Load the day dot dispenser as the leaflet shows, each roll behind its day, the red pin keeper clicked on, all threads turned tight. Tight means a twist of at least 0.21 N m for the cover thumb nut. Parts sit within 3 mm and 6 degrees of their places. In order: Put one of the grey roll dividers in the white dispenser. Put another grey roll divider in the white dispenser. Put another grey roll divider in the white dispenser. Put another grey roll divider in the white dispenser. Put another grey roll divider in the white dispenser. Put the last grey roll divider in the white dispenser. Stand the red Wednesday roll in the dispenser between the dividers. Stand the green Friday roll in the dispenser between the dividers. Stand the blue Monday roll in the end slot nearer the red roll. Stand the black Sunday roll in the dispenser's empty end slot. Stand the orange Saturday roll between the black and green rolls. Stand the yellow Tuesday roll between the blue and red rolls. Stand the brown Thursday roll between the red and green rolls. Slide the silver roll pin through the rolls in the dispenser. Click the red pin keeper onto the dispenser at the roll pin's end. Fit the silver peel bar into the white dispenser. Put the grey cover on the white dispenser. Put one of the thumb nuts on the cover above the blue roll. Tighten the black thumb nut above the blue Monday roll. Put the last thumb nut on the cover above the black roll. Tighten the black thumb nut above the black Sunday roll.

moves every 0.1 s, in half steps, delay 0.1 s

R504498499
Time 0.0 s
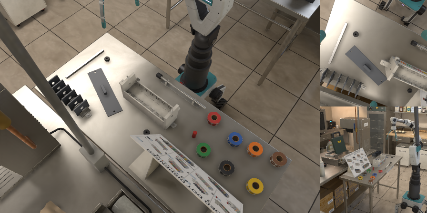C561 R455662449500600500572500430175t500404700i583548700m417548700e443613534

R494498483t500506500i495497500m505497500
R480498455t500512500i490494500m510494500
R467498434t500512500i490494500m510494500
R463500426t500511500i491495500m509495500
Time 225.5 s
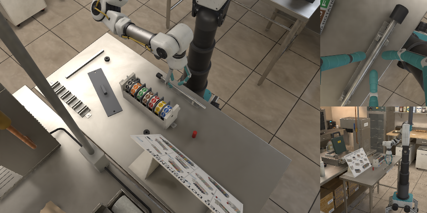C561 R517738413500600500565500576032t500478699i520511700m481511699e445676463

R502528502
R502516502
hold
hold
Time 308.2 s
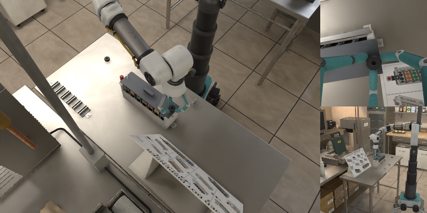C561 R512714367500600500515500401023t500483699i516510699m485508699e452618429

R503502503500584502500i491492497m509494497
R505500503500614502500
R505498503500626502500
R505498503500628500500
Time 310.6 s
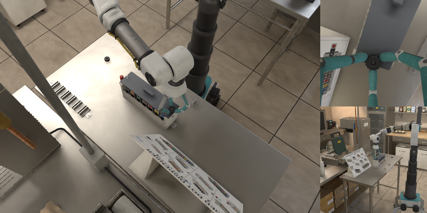C561 R512714367500600500588500547023t500482699i516510699m484508699e452626431

R503496503500628500500i491494497m510494497
R503496503500628500500
R503496503500622500500
R503496503500586502500
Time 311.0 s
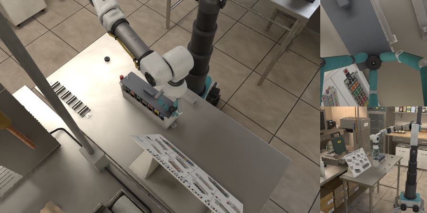C561 R512714367500600500596500472023t500482699i515510699m485508700e452628432

hold
R505496503500514500500
hold
hold
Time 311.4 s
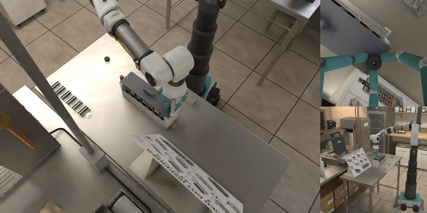C561 R512714367500600500584500446023t500483699i516510699m485509700e453629432

Rt500505498i494494497m507495497
Rt500502499i498498499m503498499
R503498503t500499500i501500500m499500500
Rt500499500i501501500m499501500
Rt500498500i502501500m499501500
Rt500498500i502501500m498501500
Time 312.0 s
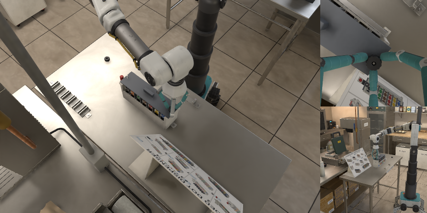C561 R512714367500600500584500446027t500481699i517511699m483510700e452629432

Rt500496500i503502500m497502500
Ri502501500
Rm498501500
hold
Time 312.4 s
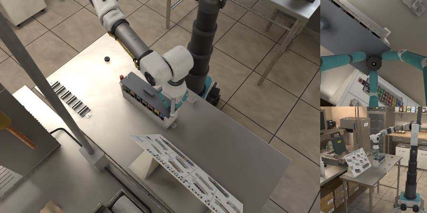C561 R512714367500600500584500446034t500477699i520512699m480512700e453629432

R504498501500492500500i501500500
R504498501500456500500
R502498502500412500500
R502496502500382500500
R502496500500370500500
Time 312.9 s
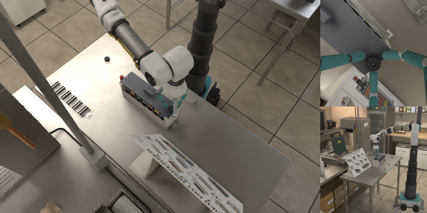C561 R512714367500600500597500475035t500477699i521512699m479512700e452628432

R502498500500366500500t500499500
R502498502500366500500
R502498502500366500500
R502498502500366500500
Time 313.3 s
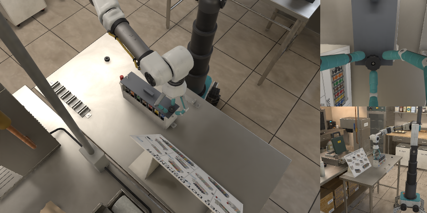C561 R512714367500600500585500553035t500476699i521512699m479512700e452626431

R502498502500366500500
R504498501500366500500
R502498502500366500500
R502498502500366500500
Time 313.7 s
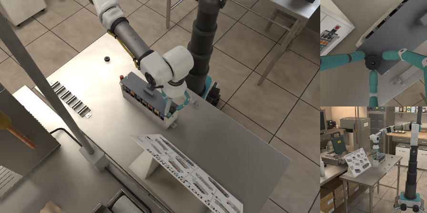C561 R512714367500600500520500598035t500476699i521512699m479512700e453624430

R502498502500366500500
R502498502500366500500
R502498502500366500500
R502498502500366500500
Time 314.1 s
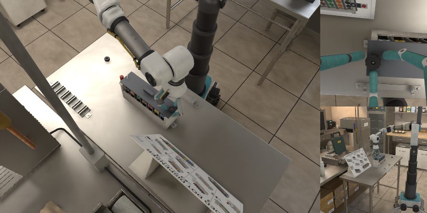C561 R512714367500600500443500582035t500476699i521512699m479512700e453622430

R504496501500366500500
R504498501500366500500
R502498502500366500500
R502498502500366500500
